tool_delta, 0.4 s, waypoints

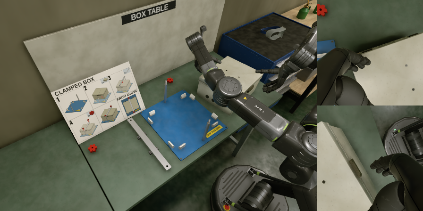R 545 703 810, -70 58 41, 61 79 -9, 96, tips 15 -12 123, 21 106 124, 4 106 125, -12 106 122, -28 104 102. L 300 688 913, 84 54 -8, 40 -72 -56, 96, tips 15 10 124, 21 -102 125, 4 -104 125, -13 -104 122, -28 -102 103. Base. Camera 943, 1 75 66, 100 -1 0

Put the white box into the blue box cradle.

R501501500500500499499t500500500i500500500m500500500r500500500l500500500 L501500501500500500500t500500500i500499500m500500500r500500500 B470456582
